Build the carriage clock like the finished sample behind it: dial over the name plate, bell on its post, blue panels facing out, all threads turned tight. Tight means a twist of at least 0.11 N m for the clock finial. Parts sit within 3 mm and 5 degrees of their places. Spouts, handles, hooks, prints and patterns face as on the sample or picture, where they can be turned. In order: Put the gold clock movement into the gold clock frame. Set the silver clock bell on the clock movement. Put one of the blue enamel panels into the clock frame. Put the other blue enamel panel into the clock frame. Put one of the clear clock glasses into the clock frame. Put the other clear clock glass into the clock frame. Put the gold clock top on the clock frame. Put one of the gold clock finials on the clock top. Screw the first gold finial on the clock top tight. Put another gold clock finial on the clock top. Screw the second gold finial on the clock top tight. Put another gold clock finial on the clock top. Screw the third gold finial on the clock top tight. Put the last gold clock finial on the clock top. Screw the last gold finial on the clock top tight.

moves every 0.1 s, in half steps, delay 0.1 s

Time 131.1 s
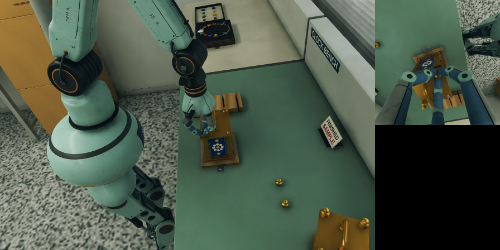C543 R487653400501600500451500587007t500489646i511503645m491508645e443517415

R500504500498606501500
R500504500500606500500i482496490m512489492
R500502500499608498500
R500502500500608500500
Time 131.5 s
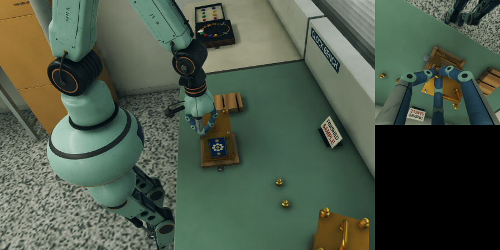C543 R487653400500600500528500596007t500489646i511504645m490508645e443517415

R502504499500606500500
R502504499500606500500t501511494i482497490m511489492
R503504501500608500500
R502504499500604500500
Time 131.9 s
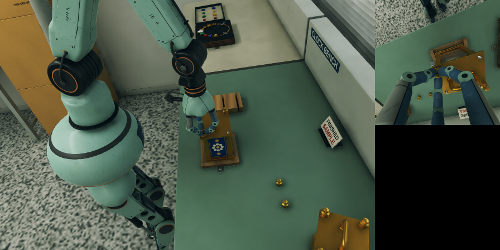C543 R487653401500600500587500549007t500489646i511503645m490507645e443517415

R502502499497606499500t501511495i481498491m511488493
R503502498497608499500
R503504498500608500500
R502504496502608499500t501511494i481499491m511488493
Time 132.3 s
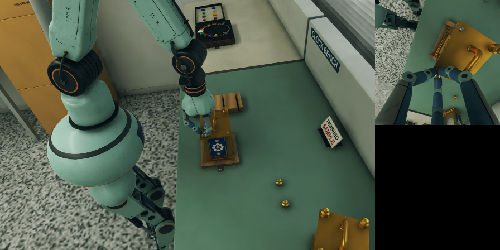C543 R487653401500600500596500473007t500489646i511504645m490506645e443517416

R501504497500606500500
R501504497500606500500
R501504497499606498500t501512494
R501504497499606498500
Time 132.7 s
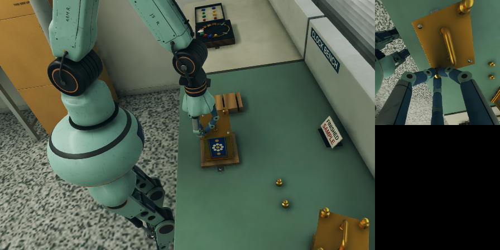C543 R487653401500600500550500413007t500488646i510504645m489505645e443517416

R501504497500608500500
R501504497500608500500
R499504498500608500500t501513493i483499491
R499504498500606500500
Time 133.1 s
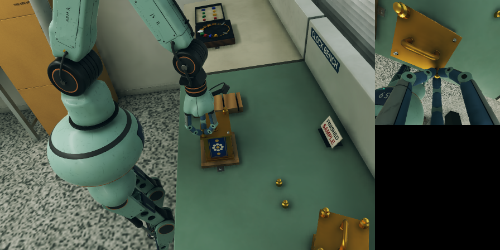C543 R487653401500600500473500404007t500488646i509505645m488505646e443517415

R499504498500608500500
R497504499500608500500t501513493i486497492m514491492
R497506499499606498500
R498506501500606500500t501513493i489493493m515494492
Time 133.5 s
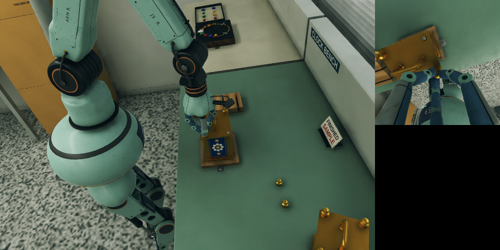C543 R487653400501600500413500450007t500488646i506508644m487503646e443517415

R498504501500608500500
R498504501498600501500
R498506501498564501500i490492493m516494491
R501506502500524500500
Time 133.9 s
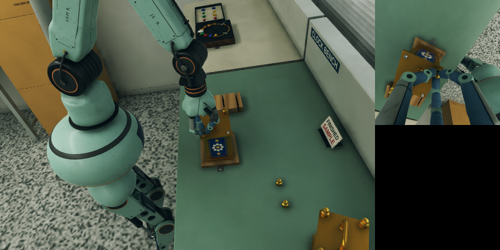C543 R487653400500600500401500514007t500489646i507507644m487503646e443517415

hold
R500504500i489491493m516495492
Rt500509495i492493495m512496494
R500500500t500503498i497498498m504499498
R500496500t500499500i501501500m499500500
R500494500t500497500i503502500m498501500
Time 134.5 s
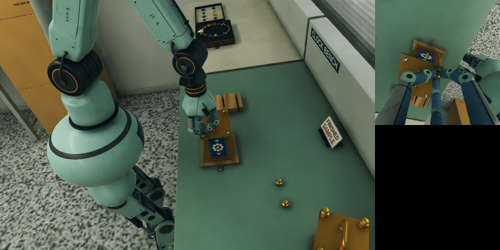C543 R487653400500600500401500516009t500488646i508508645m487504646e443517415

R500494500500492500500t500497500i503502500m498501500
R500494500500452500500i502501500
R500496500500410500500t500497500i502500501m499502500
R500498500500392500500t500497500i503500501m500503500
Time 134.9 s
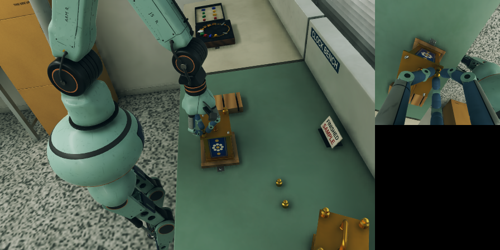C543 R487652400500600500400500492014t500485646i511509645m485505646e442517416

R498500501500388500500i504500501
R500500500500386500500i503500501
R500500500501386502500i502500501
R500500500501386502500m499501501
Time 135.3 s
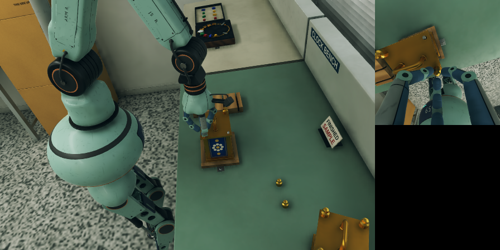C543 R487652400500600500439500421018t500482646i514509646m485508646e442517416

R500500500500386500500i501500501
R500500500500386500500
R500500500501388502500
R500500500501386502500
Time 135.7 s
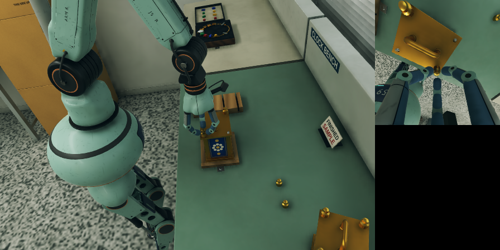C543 R487652400500600499519499402020t500482646i515509647m484509647e442517416

R500500500502388499500
R500500500502388499500
R500500500500388500500
R500500500501386502500
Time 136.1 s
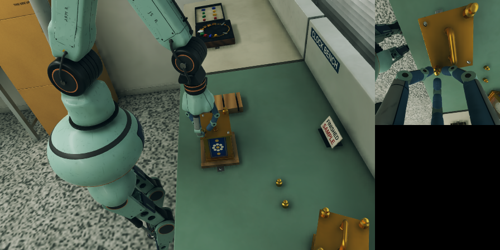C543 R487652400501600500585499448020t500482646i515509647m484509647e442517416

R500500500501386502500
R500502500500386500500
R500500500500386500500
R500500500500386500500
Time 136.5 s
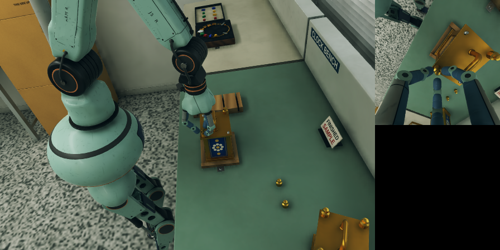C543 R487652400500600500595500530020t500482646i515509647m484509647e442517416

R500500500500388500500
R500500500500386500500
R500500500500386500500
R500500500500386500500
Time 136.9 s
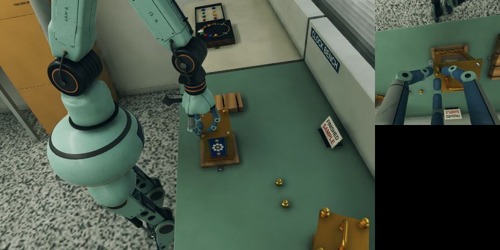C543 R487652400500600500541500591020t500482646i515509647m484509647e442517416

R500500500501386502500
R500504500501386502500
R498506501500388500500
R498506501500388500500m500501500
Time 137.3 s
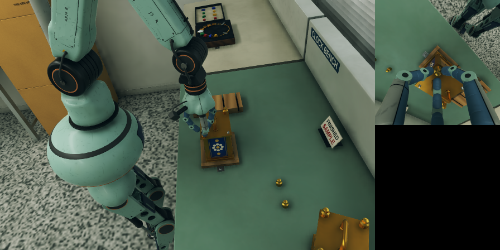C543 R487652400500600500459500591019t500482646i515509647m484508647e442517416

R498506501500394500500
R500504500500434500500
R500502500500474500500
hold
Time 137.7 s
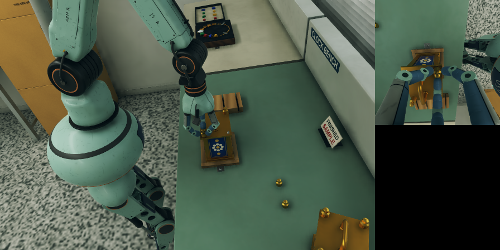C543 R487653401500600500414500552020t500482646i515509647m484509647e443517416

hold
Rt500504501i496497500m505497500
hold
Rt500505500i495497500
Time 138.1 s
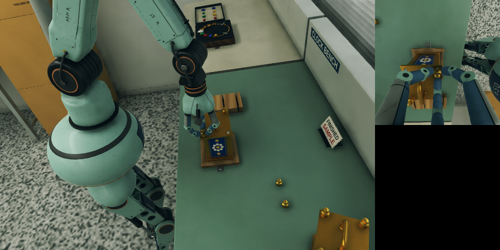C543 R487653401500600500414500551014t500485647i513508647m487508647e443517416

Rt500506500i495497500m505497500
Rt500506500i495497500m501500500
Rt500504498i495497497m505497497
Rt500508494i489494492m512493492
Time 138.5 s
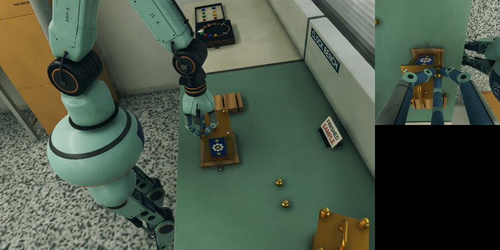C543 R487653400500600500414500551010t500488648i511506648m488507648e443517416

Rt500512492i484490488m518489488
R500500500500508500500t500509495i488494493m513492493
R500498500500544500500i489495494m512493493
R500498500500584500500
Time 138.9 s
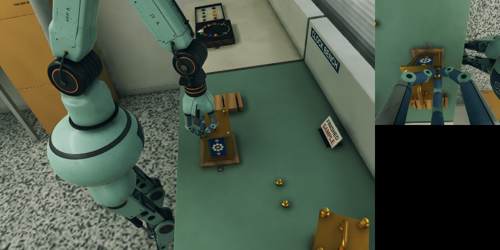C543 R487653401500600500422500562008t500488646i510505646m489507647e443517415

R500498500499602498500i488495493
R500498500499602498500t500510495i486494492m514491492
R502500499500604500500t500511494i484493490m515490490
R502500499500606500500t500512494i483493490m516489490
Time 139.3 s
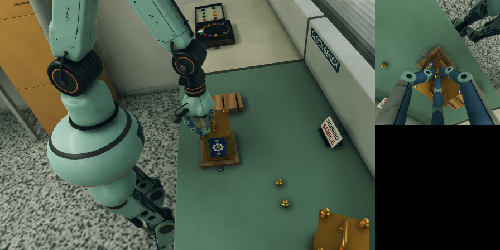C543 R487653401500600500487500599008t500488646i510505646m490507646e443517415

R502498499498604501500
R502498499498606501500
R502500499499606498500
R502500499499606498500
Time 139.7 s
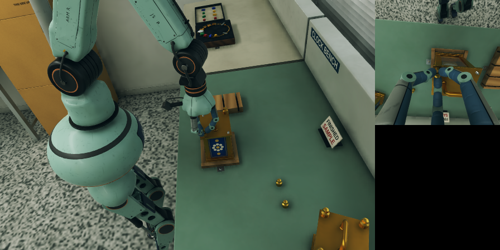C543 R487653401500600500561500579007t500489646i510505646m490507646e443517416

R501498497500606500500
R501500497500604500500
R501500497500604500500
R501500497500606500500
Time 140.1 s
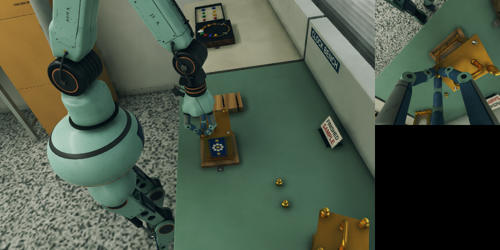C543 R487653401500600500599500512007t500489646i510505646m490507646e443517415

R499500498497604499500
R499500498497606499500
R499500498500604500500
R499500498500606500500i483495491m514488490
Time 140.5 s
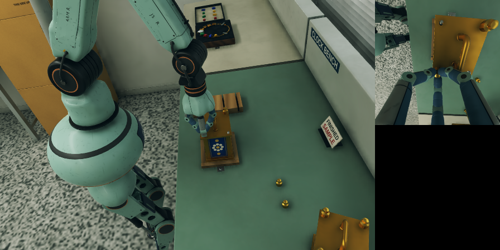C543 R487653401500600500579500439007t500488646i510504646m490507646e443517415

R499500498498606501500
R499500498498604501500
R499500498500604500500
R499500498500606500500
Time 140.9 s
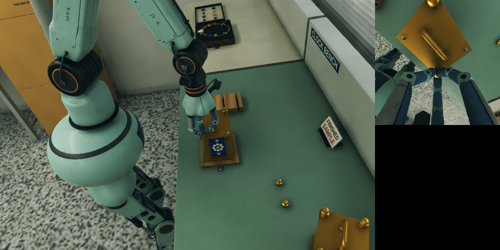C543 R487653401500600500512500401006t500488647i509504646m490506646e443517415

R499500498498604501500
R497500499498606501500t500513493i484497491
R497500499500606500500
R500500500500606500500
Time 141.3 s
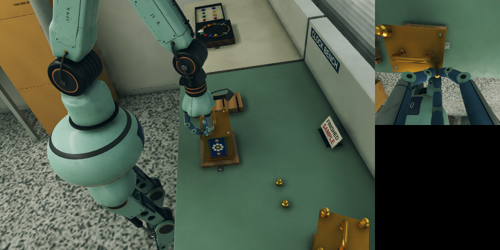C543 R487653401500600500438500421006t500488647i509504646m490506646e443517415

R500500500500604500500
R498500501500606500500
R498500501500608500500
R500500500500598500500
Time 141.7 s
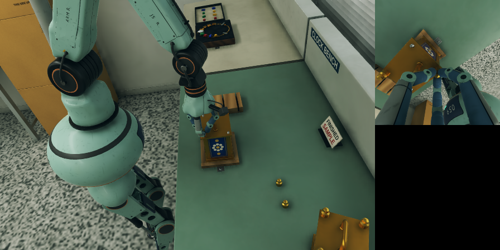C543 R487653400500600500401500488006t500488646i508505646m489506647e443517415

R500500500500560500500
R500500500500524500500
hold
Ri486495492
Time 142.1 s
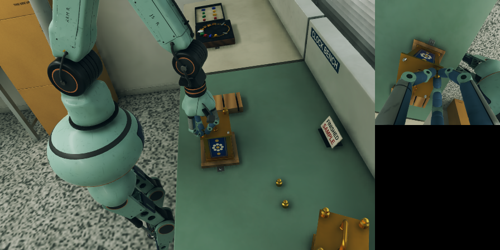C543 R487653400500600500401500516007t500488646i508506646m489505647e443517415

Rt500509495i489496494m512492492
R501498502t500503499i496498498m504497498
R501496502t500499500i501500500m499501500
R500496500t500497500i502501500m498501500
R500494500500492500500t500495500i503502500m496502500
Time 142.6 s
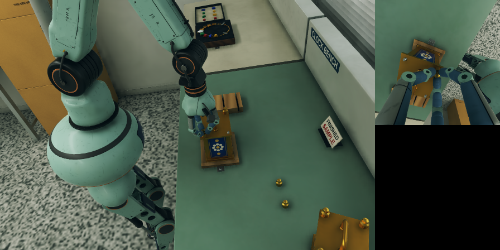C543 R487653400500600500401500515011t500487647i511507646m487507647e443517415

R500494500500452500500
R500496500500410500500i503502500
R498498501500392500500i503501500m499501500
R498500501500390500500
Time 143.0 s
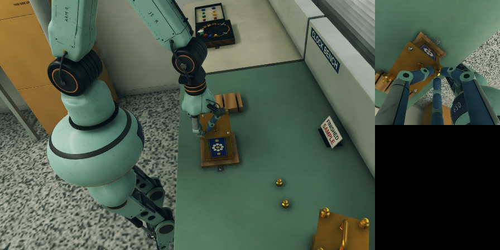C543 R487652400500600500408500462018t500483647i513508646m484508647e442517416

R500500500501386502500
R500500500501386502500
R500500500500388500500
R500500500500388500500
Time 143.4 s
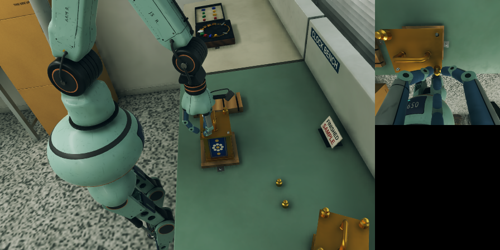C543 R487652401500600500467500406019t500482647i515509646m484508647e442517416

R500500500501386502500i501500501
R500500500503386501500
R500500500502388499500
R500500500500388500500
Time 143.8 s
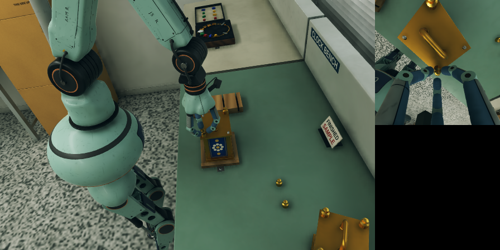C543 R487652401500600500548500412020t500482647i516509647m484508647e442517416

R500500500500386500500
R500500500501388502500
R500500500501386502500
R500500500500388500500i501500500
